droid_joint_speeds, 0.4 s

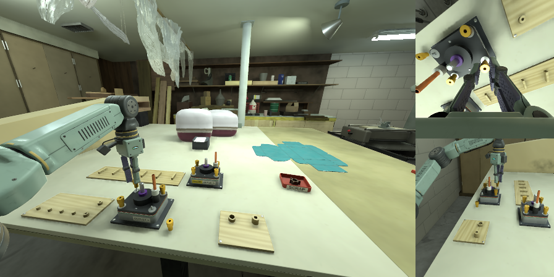R joints -49 123 79 73 59 108 -154, 746 45 107, 0 0 -100, 85 52 0, 18. Torso joints 601. Base. Camera 243 -35 378, 89 -36 -28, -37 -93 0

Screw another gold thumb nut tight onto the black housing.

[-0.01, -0.01, 0.01, 0.02, 0.00, -0.02, 0.00, 0.90, 0.000, 0.000, 0.000, 0.000]
